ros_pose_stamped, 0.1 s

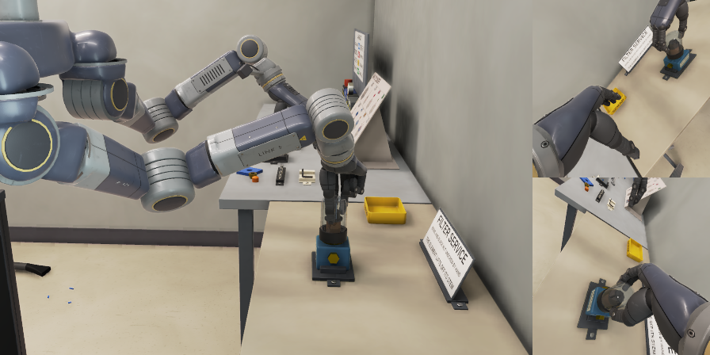R 548 110 119, 1 0 -100, 36 93 0, 44, tips 15 17 124, 23 77 125, 6 75 125, -10 41 57, -22 41 52. L 487 391 193, 0 0 -100, -91 42 0, 96, tips 15 12 123, 21 -106 124, 4 -106 125, -13 -107 122, -28 -104 102. Base. Camera 401 -906 491, 2 96 -28, 100 -2 -1
right_pose: {position: {x: 0.5479, y: 0.1101, z: 0.1192}, orientation: {x: 0.184, y: 0.983, z: 0.000, w: 0.004}}
right_gripper: {position: 0.0436}
right_thumb: {thumb_x: 0.0146, thumb_y: 0.0175, thumb_z: 0.1244}
right_index: {index_x: 0.0234, index_y: 0.0768, index_z: 0.1255}
right_middle: {middle_x: 0.0058, middle_y: 0.0755, middle_z: 0.1254}
right_ring: {ring_x: -0.0097, ring_y: 0.0409, ring_z: 0.0571}
right_little: {little_x: -0.0216, little_y: 0.0411, little_z: 0.0519}
left_pose: {position: {x: 0.4874, y: 0.3908, z: 0.1932}, orientation: {x: 0.537, y: -0.844, z: 0.000, w: 0.002}}
left_gripper: {position: 0.0960}
left_thumb: {thumb_x: 0.0151, thumb_y: 0.0120, thumb_z: 0.1231}
left_index: {index_x: 0.0211, index_y: -0.1057, index_z: 0.1242}
left_middle: {middle_x: 0.0040, middle_y: -0.1062, middle_z: 0.1253}
left_ring: {ring_x: -0.0125, ring_y: -0.1069, ring_z: 0.1215}
left_little: {little_x: -0.0281, little_y: -0.1044, little_z: 0.1022}
base: {forward: 0.0000, left: 0.0000, turn_left: 0.000}

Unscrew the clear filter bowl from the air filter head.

right_pose: {position: {x: 0.5460, y: 0.1102, z: 0.1195}, orientation: {x: -0.049, y: 0.999, z: 0.002, w: -0.002}}
right_gripper: {position: 0.0281}
right_thumb: {thumb_x: 0.0160, thumb_y: 0.0380, thumb_z: 0.1204}
right_index: {index_x: 0.0230, index_y: 0.0647, index_z: 0.1240}
right_middle: {middle_x: 0.0058, middle_y: 0.0654, middle_z: 0.1230}
right_ring: {ring_x: -0.0097, ring_y: 0.0427, ring_z: 0.0565}
right_little: {little_x: -0.0213, little_y: 0.0411, little_z: 0.0518}
left_pose: {position: {x: 0.4869, y: 0.3907, z: 0.1937}, orientation: {x: 0.537, y: -0.844, z: 0.000, w: 0.002}}
base: {forward: -0.0001, left: 0.0000, turn_left: 0.000}
